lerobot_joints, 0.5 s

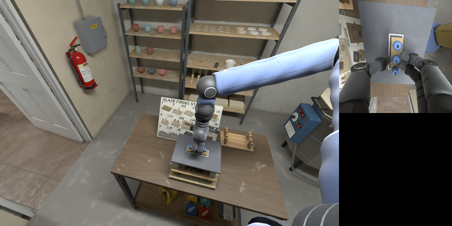R joints 101 53 -120 130 -70 -7 14, 545 -283 232, -2 0 -100, -87 49 2, 17, tips 0 -22 176, 15 20 178, -15 16 178. Torso joints 905. Base. Camera 137 -29 906, 71 -18 -68, -25 -97 0
{"j1.pos": 101.3, "j2.pos": 52.6, "j3.pos": -119.7, "j4.pos": 130.2, "j5.pos": -69.8, "j6.pos": -6.9, "j7.pos": 13.7, "grip.pos": 11, "thumb_x.pos": 0.0, "thumb_y.pos": -22.0, "thumb_z.pos": 176.2, "index_x.pos": 15.2, "index_y.pos": 19.9, "index_z.pos": 178.0, "middle_x.pos": -15.2, "middle_y.pos": 15.9, "middle_z.pos": 177.6, "t1.pos": 905.4, "forward.pos": 0.0, "left.pos": 0.0, "turn_left.pos": 0.0}

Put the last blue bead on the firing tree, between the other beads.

{"j1.pos": 102.6, "j2.pos": 52.9, "j3.pos": -118.9, "j4.pos": 131.0, "j5.pos": -71.0, "j6.pos": -5.5, "j7.pos": 14.4, "grip.pos": 22, "thumb_x.pos": 0.0, "thumb_y.pos": -32.5, "thumb_z.pos": 176.2, "index_x.pos": 15.2, "index_y.pos": 31.1, "index_z.pos": 178.0, "middle_x.pos": -15.2, "middle_y.pos": 31.0, "middle_z.pos": 177.7, "t1.pos": 905.5, "forward.pos": 0.0, "left.pos": 0.0, "turn_left.pos": 0.0}
